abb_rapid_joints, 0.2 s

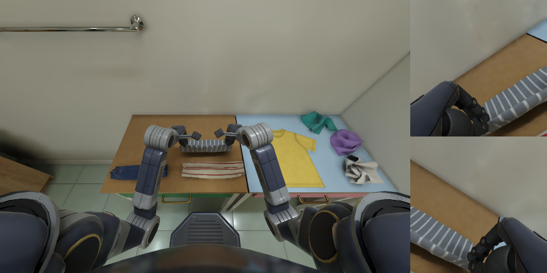R joints 26 16 -44 117 5 -91 25, 451 -105 922, 0 14 -99, 100 0 0, 0, tips 15 36 125, 24 45 124, 7 48 125, -10 43 56, -22 42 51. L joints -10 11 -8 117 -5 -92 19, 445 96 917, 0 -10 -99, -100 0 0, 0, tips 16 -39 125, 24 -50 126, 6 -50 127, -10 -43 56, -22 -42 51. Torso joints 597. Base. Head 0 54. Camera 106 0 1448, 58 0 -82, 0 -100 0
T_ROB_R: MoveAbsJ [25.6,16.1,-44.1,117.4,4.5,-91.4,25.3], vmax, fine, tool0;
T_ROB_R: g_MoveTo 0.0;
T_ROB_R: Set_thumb [14.8,35.6,124.7];
T_ROB_R: Set_index [23.9,45.3,124.0];
T_ROB_R: Set_middle [6.7,47.5,124.8];
T_ROB_R: Set_ring [-10.4,43.3,55.6];
T_ROB_R: Set_little [-21.9,41.9,50.7];
T_ROB_L: MoveAbsJ [-10.3,11.4,-7.8,117.4,-5.1,-91.7,18.8], vmax, fine, tool0;
T_ROB_L: g_MoveTo 0.0;
T_ROB_L: Set_thumb [15.5,-38.5,125.3];
T_ROB_L: Set_index [23.9,-49.8,125.5];
T_ROB_L: Set_middle [6.3,-49.6,126.5];
T_ROB_L: Set_ring [-10.0,-43.1,56.0];
T_ROB_L: Set_little [-22.0,-41.9,51.0];
Set_torso [596.6];
Set_base [0.0,0.0,0.0];
Set_head [0.1,54.5];

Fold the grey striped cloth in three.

T_ROB_R: MoveAbsJ [25.6,16.0,-44.1,117.2,4.6,-91.2,25.3], vmax, fine, tool0;
T_ROB_R: g_MoveTo 0.5;
T_ROB_R: Set_thumb [15.8,48.0,120.8];
T_ROB_R: Set_index [22.3,42.4,122.5];
T_ROB_R: Set_middle [5.9,42.9,122.3];
T_ROB_R: Set_ring [-10.2,43.0,55.6];
T_ROB_R: Set_little [-21.5,41.8,50.6];
T_ROB_L: MoveAbsJ [-10.2,11.7,-7.8,117.1,-4.9,-92.0,18.8], vmax, fine, tool0;
T_ROB_L: Set_thumb [16.4,-52.2,120.7];
T_ROB_L: Set_index [22.4,-44.9,123.7];
T_ROB_L: Set_middle [5.5,-41.9,122.6];
T_ROB_L: Set_ring [-10.0,-43.3,55.8];
T_ROB_L: Set_little [-21.3,-41.3,50.7];
Set_base [0.0,0.1,0.0];
Set_head [0.0,54.5];
